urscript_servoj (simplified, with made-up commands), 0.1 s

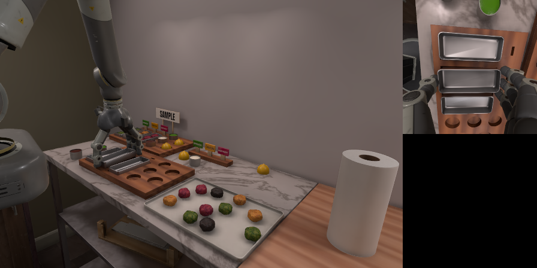R joints -2 26 32 129 -33 29 34, 427 235 53, 5 10 -99, 98 20 7, 132, tips 0 -79 177, 30 75 178, 0 76 178, -30 73 179. Torso joints 692. Base. Camera 85 -621 392, 63 73 -28, 76 -65 3
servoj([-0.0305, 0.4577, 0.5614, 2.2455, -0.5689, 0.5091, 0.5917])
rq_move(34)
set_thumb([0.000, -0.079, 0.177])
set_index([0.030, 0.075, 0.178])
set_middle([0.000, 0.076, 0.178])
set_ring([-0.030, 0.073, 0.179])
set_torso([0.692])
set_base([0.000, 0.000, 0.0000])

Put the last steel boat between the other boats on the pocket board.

servoj([-0.0578, 0.4688, 0.5457, 2.2171, -0.5802, 0.5658, 0.5992])
rq_move(58)
set_thumb([0.000, -0.050, 0.180])
set_index([0.030, 0.058, 0.180])
set_middle([0.000, 0.057, 0.181])
set_ring([-0.030, 0.062, 0.181])
set_base([0.000, 0.000, 0.0001])
